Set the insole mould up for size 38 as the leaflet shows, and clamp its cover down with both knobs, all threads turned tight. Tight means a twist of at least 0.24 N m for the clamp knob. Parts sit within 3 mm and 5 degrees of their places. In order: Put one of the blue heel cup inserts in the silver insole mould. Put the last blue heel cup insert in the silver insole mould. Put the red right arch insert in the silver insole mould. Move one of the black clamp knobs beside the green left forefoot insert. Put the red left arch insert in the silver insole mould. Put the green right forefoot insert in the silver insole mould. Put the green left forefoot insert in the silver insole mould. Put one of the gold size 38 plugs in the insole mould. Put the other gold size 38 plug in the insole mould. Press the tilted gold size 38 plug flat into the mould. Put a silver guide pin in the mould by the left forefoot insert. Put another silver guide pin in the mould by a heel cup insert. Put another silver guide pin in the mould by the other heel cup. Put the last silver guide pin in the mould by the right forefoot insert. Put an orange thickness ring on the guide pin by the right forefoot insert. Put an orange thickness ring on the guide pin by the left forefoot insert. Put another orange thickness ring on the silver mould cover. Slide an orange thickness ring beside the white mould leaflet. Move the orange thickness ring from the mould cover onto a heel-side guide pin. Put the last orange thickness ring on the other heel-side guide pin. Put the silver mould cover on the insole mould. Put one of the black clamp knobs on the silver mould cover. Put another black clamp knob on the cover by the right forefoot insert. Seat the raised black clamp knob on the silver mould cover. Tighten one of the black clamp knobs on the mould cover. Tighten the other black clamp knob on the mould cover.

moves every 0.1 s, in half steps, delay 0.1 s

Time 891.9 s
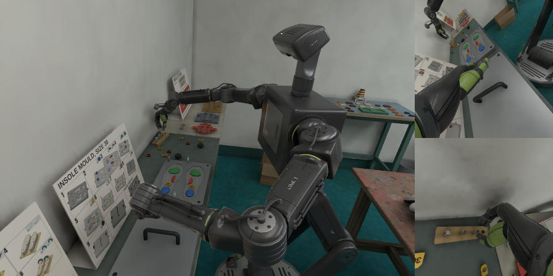C525 R445650604500600499431501572024t515527624i523566626m506567625r490540566l478540559e538591583 L476652406500600500486500401000t565405579i523420605m504416611r487422606l469432591e534593346

hold
hold
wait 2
R502496496
hold
hold
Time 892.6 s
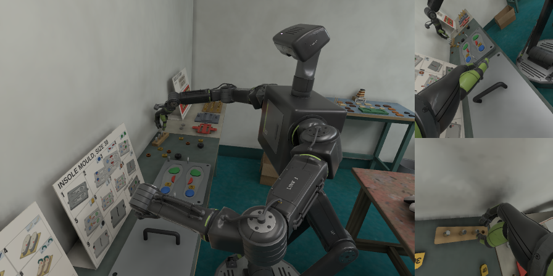C525 R445650604500600500431500572024t515527624i523566626m506567625r490540566l478540559e538591583 L476652406500600500486500401000t565405579i523420605m505416611r487422606l469432591e534593346

hold
R504514499t500505500i500494500m500495500
R506532497
R506538497t500505500i500494500m500495500
R504530499t499505500i500494500m500494500
R503516500t499504500i500494500m500495500
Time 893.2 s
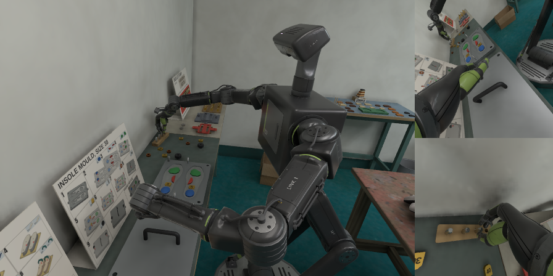C525 R445657603500600500431500572013t516533625i524560626m506561626r490540566l478540559e538594582 L476652406500600500486500401000t565405579i523420605m505416611r487422606l469432591e534593346

Rt500505500i500493500m500494500
Rt500505500i500493500m500494500
R503496497t500503499i500498499m500498499
Rt501508497i499497498m500497497r500500498l501500499
Rr500500497l501500497
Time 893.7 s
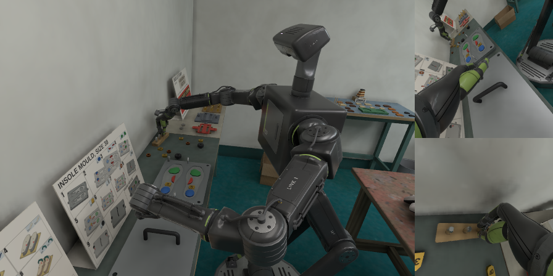C525 R445658604500600500431500572005t515535625i524553626m506556626r490540566l478540559e538594582 L477652406500600501486500401000t565405579i523420605m505416611r487422606l469432591e534593346

Rt501509497i499496498m500495498r500500497
R501494499i499495499r500500497l501500498
R501478499r500500497l500500498
R502460496
R502444485501498501500r500501497l500501498
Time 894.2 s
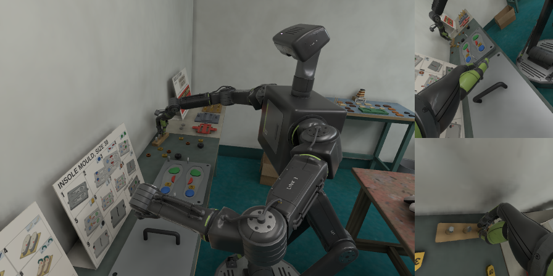C525 R445657604500600500431500572003t515537624i524554626m506556626r490540561l479540556e538593582 L476652406500600500486500401000t565405579i523420605m504416611r487422606l469432591e534593346

R503438468500494500500
R506446430500488500500
R508462393500482500500r500501499l500501498e510484508
R511480372500478500500
R509490370499478499500
